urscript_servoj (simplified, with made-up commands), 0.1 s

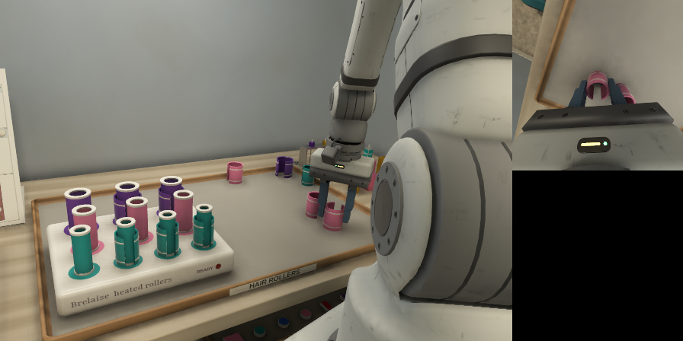R joints 44 33 120 0 26 -159, 384 -314 38, 1 -1 -100, 91 42 1, 38. Torso joints 512. Camera -19 276 376, 69 -63 -35, -66 -75 7
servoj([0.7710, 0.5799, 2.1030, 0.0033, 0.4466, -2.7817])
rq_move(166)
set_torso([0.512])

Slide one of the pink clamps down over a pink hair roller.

servoj([0.7610, 0.5594, 2.1114, 0.0023, 0.4582, -2.7534])
rq_move(182)
